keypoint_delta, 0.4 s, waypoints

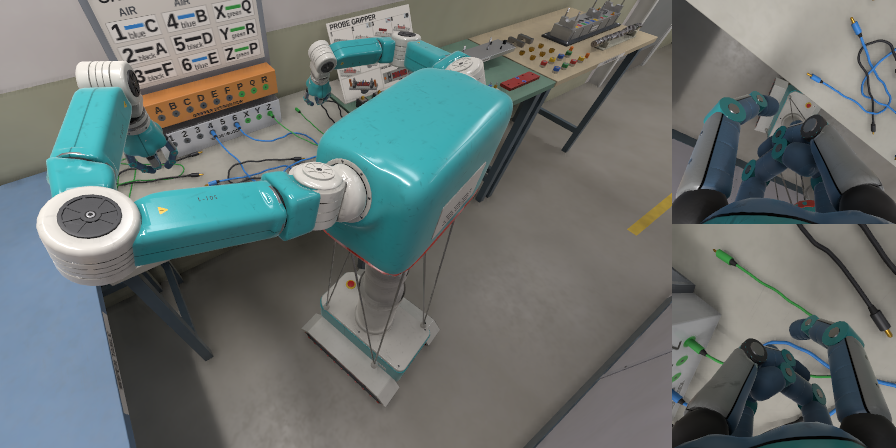R -61 631 1060, -13 91 40, 30 42 -86, 0, tips 0 16 97, 15 0 123, 0 -16 72, -15 0 123. L -382 482 543, -9 98 18, -46 -20 86, 0, tips 0 -17 97, 15 0 123, 0 16 72, -15 0 123. Base. Camera 1597, 1 78 62, 100 -1 0

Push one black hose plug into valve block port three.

R500500500t500507488i500500500m500499506r500500500 L500500500t500494487i500500500m500501506r500500500 B507509370
